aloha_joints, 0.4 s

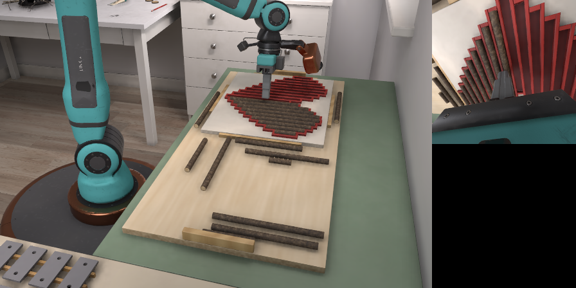R joints -3 -2 119 -11 68 28, 579 -11 62, -6 -18 -98, 34 92 -19, 0. Camera 372 -1155 603, 4 85 -52, 100 -6 -2
[-0.055, -0.043, 2.074, -0.192, 1.191, 0.485, 0.00]

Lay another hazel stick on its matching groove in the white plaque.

[0.070, 0.059, 1.929, -0.118, 1.181, 0.328, 0.00]
